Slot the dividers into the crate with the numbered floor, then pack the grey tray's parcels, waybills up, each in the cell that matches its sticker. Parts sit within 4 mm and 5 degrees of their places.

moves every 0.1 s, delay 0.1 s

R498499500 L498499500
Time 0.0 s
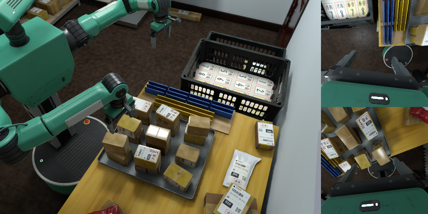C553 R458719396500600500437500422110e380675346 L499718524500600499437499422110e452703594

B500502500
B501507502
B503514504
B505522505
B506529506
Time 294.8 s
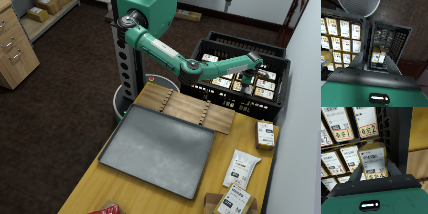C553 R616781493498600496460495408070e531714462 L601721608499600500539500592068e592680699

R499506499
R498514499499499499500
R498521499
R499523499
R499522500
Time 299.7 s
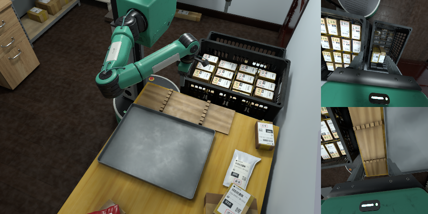C553 R528732468500600501461501408074e446694427 L601721608499600500539500592068e592679699

R499500501
hold
hold
hold
hold
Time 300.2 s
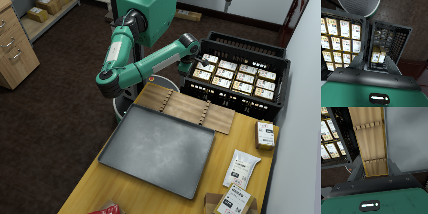C553 R528732468500600501461501408074e446694427 L601721608499600500539500592068e592679699

hold
hold
hold
hold
hold
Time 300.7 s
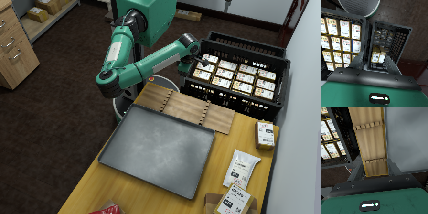C553 R528732468500600501461501408074e446694427 L601721608499600500539500592068e592679699

done
